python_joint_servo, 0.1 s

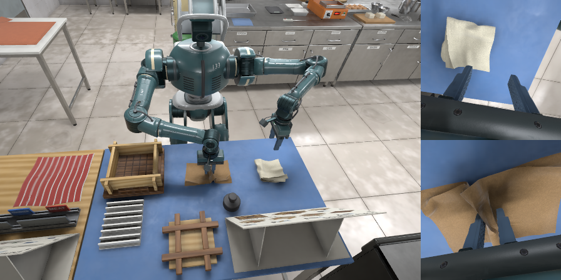R joints 82 13 -94 87 -98 84 -103, 453 2 14, 0 0 -100, -5 -100 0, 20. L joints 118 62 -115 113 102 -85 -45, 413 288 137, 0 0 -100, -100 4 0, 60. Torso joints 322. Base. Camera 1059 -108 862, -68 12 -72, 13 99 4
right.servo_j([1.435, 0.231, -1.633, 1.521, -1.703, 1.469, -1.791])
right.gripper.move(0.020)
left.servo_j([2.067, 1.085, -2.014, 1.969, 1.778, -1.488, -0.786])
left.gripper.move(0.060)
torso.move(0.322)
base.move(0.000, 0.000, 0.000)

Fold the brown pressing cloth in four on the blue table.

right.servo_j([1.437, 0.230, -1.632, 1.519, -1.695, 1.476, -1.793])
right.gripper.move(0.012)
